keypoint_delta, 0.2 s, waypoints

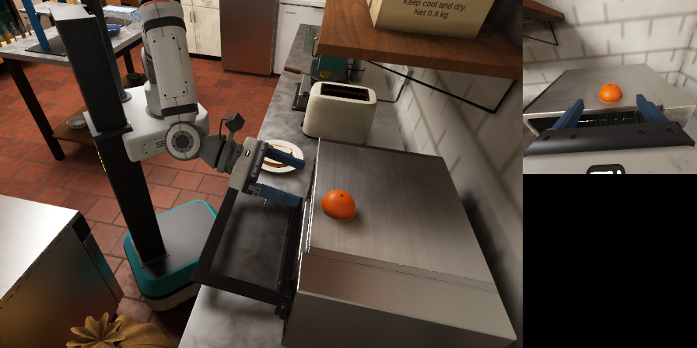R 89 395 423, 95 23 -19, -20 0 -98, 96. Camera 1525, 4 67 74, 100 -5 0

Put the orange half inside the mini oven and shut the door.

R511507498
